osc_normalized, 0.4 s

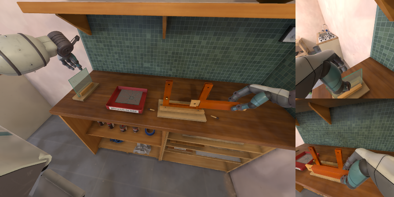R 589 -216 232, -14 55 -82, 97 24 0, 13, tips 21 41 153, 29 75 154, 6 75 154. L 590 775 237, 36 2 -93, 1 -100 -2, 40, tips 22 -28 153, 30 -88 155, 6 -88 155. Base. Head 22 43. Camera 113 31 605, 68 27 -69, 37 -93 0

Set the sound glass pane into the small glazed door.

[0.000, 0.000, 0.000, 0.000, 0.000, 0.000, 1.00, 0.000, 0.000, 0.000, 0.000, 0.000, 0.000, 0.000, 0.000, 0.000, 0.000, 0.176, -0.067, -0.044, 0.012, 0.152, 0.32, 0.000, 0.000, 0.000, 0.000, 0.000, 0.000, 0.000, 0.000, 0.000, 0.000, 0.000, 0.000, 0.000, 0.000]
